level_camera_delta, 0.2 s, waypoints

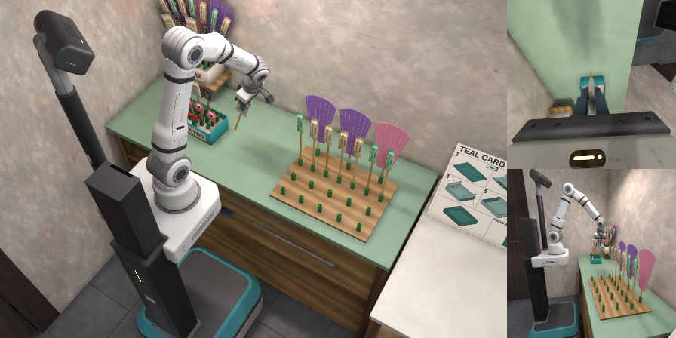R -103 1289 1342, -26 95 20, -60 0 -80, 12. Base. Camera 1566, -4 78 63, 100 5 0

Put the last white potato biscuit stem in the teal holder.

R457501535504501503497 B500500500
